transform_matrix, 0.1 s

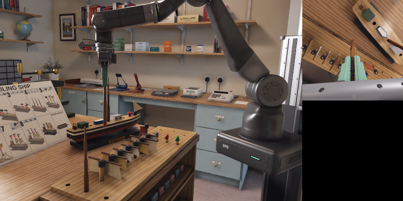R 532 -393 290, 0 0 -100, -39 -92 -1, 7. Base. Camera 927 534 403, -55 -82 -18, -83 55 3
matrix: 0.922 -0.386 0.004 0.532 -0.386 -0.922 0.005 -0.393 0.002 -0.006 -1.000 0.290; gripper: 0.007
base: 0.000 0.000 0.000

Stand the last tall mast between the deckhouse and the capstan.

matrix: 0.912 -0.410 0.004 0.494 -0.410 -0.912 0.006 -0.433 0.001 -0.007 -1.000 0.300; gripper: 0.000
